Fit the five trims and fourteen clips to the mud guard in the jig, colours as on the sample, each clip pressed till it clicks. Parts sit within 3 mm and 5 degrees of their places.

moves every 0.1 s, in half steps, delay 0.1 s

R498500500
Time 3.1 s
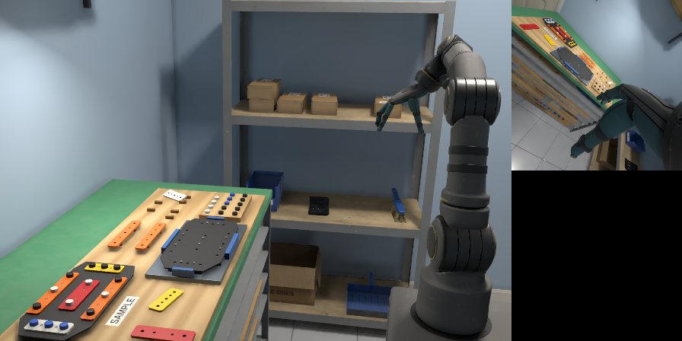C516 R589564567500600500404500527081t513490603i518589604m503590605e598534488

B501498500
B504493501
B507486502
B511479503
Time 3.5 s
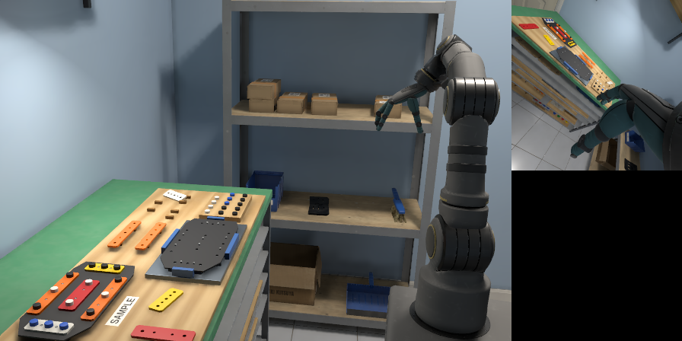C516 R588564568500600500404500527081t513490603i518589604m503590605e598534489

B515472504
B518466505
B521460506
B524455506
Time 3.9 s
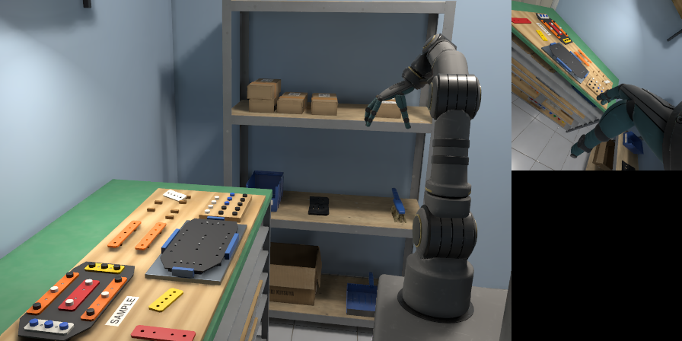C516 R584564582500600500403500526081t513490603i518589604m503590605e595534502

B527450507
B529446508
B530443508
B531440508
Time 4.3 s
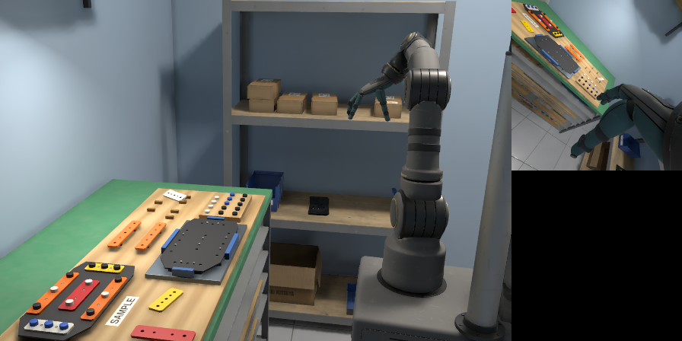C516 R576564607500600500403500523081t513490603i518589604m503590605e589534525

B533438509
B534437509
B534437509
B533438509
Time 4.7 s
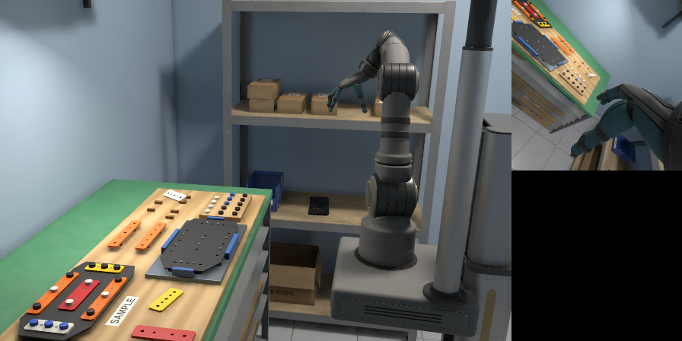C516 R565564636500600500402500521081t513490603i518589604m503590605e581534554

B532439508
B531441508
B530444508
B528448508
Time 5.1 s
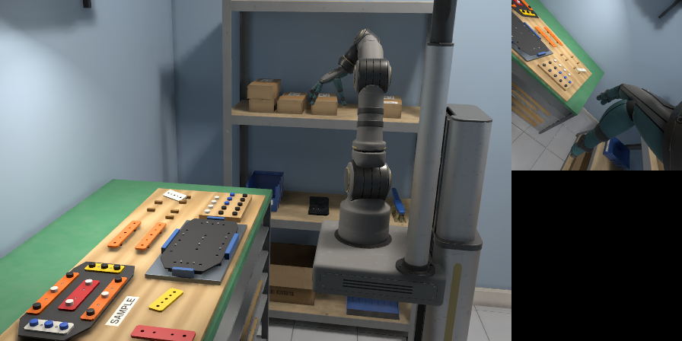C516 R555564664500600500402500518081t513490603i518589604m503590605e572534583

B526452507
B523457506
B520463505
B516469504
